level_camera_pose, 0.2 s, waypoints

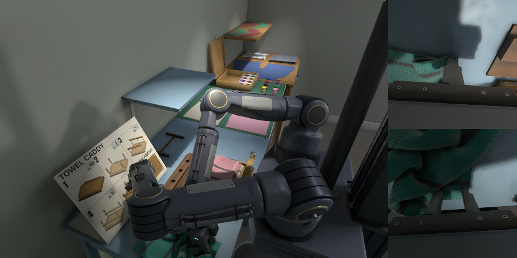R 55 777 470, 25 96 -11, 41 0 91, 37. L -130 778 586, 21 97 -9, 41 0 91, 0. Base. Camera 794, 0 54 84, 100 0 0
R514694368525596489541500591037 L467694396521597491541500591000 B500500500

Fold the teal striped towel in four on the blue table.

R514695368525596489541500591037 L466695399521597491541500591000
